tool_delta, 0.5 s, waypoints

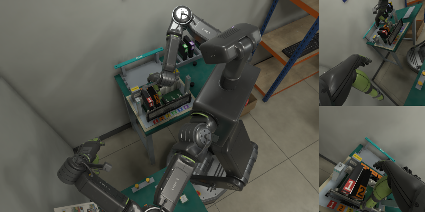R -48 981 715, -1 100 -1, -45 0 89, 96, tips 15 -18 120, 21 112 121, 4 113 122, -12 113 118, -28 110 98. L -263 868 295, 2 100 1, -2 1 -100, 96, tips 15 12 123, 21 -106 124, 4 -106 125, -13 -107 122, -28 -104 102. Base. Camera 1136, -2 85 53, 100 2 0

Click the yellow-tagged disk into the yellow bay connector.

R492503500499502500500t500500500i500500499m500500500r500501501l500500500 L506494496500500500500 B475459404
